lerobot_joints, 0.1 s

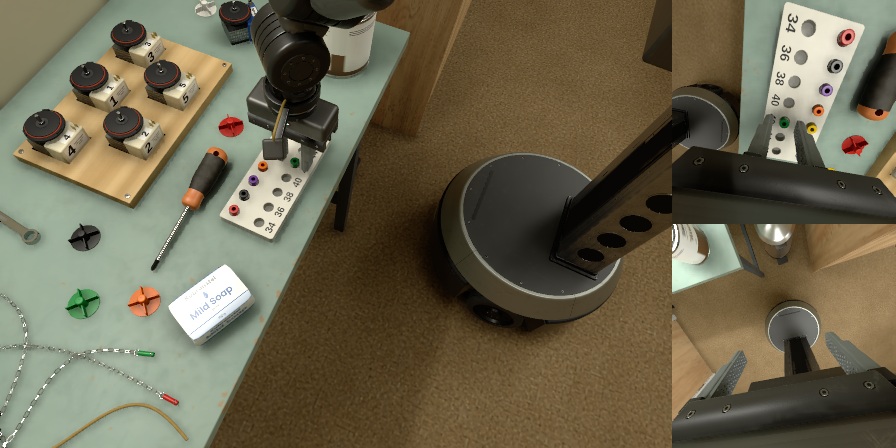R joints 139 1 -87 114 -68 45 -147, 317 18 306, 0 0 -100, 0 -100 0, 110. L joints -56 138 17 90 -40 25 45, 528 497 34, 0 -1 -100, 100 3 0, 30. Torso joints 637. Camera 327 840 603, 15 -43 -89, -90 -44 6
{"right_j1.pos": 138.8, "right_j2.pos": 1.4, "right_j3.pos": -87.5, "right_j4.pos": 114.2, "right_j5.pos": -68.0, "right_j6.pos": 44.9, "right_j7.pos": -146.8, "right_grip.pos": 100, "left_j1.pos": -55.8, "left_j2.pos": 138.4, "left_j3.pos": 16.6, "left_j4.pos": 90.5, "left_j5.pos": -40.5, "left_j6.pos": 24.7, "left_j7.pos": 44.8, "left_grip.pos": 27, "t1.pos": 637.4}

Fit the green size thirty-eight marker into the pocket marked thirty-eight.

{"right_j1.pos": 138.8, "right_j2.pos": 1.4, "right_j3.pos": -87.4, "right_j4.pos": 114.3, "right_j5.pos": -68.0, "right_j6.pos": 44.9, "right_j7.pos": -146.8, "right_grip.pos": 100, "left_j1.pos": -56.6, "left_j2.pos": 138.2, "left_j3.pos": 16.7, "left_j4.pos": 90.5, "left_j5.pos": -40.0, "left_j6.pos": 24.1, "left_j7.pos": 45.0, "left_grip.pos": 27, "t1.pos": 637.4}
